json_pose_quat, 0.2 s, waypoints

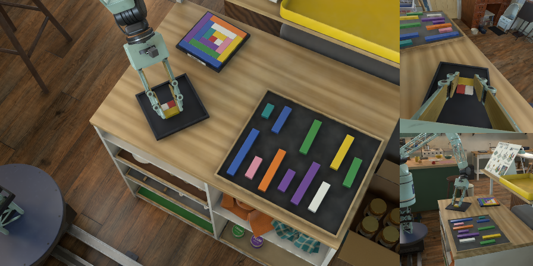R 544 -562 821, -39 -56 -73, -83 56 0, 48. Base. Camera -67 -1173 2293, 35 29 -89, 51 -86 -8
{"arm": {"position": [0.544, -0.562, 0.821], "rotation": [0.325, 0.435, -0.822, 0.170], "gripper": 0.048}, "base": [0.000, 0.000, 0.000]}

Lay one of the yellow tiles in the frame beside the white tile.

{"arm": {"position": [0.544, -0.562, 0.820], "rotation": [0.324, 0.435, -0.823, 0.171], "gripper": 0.042}}
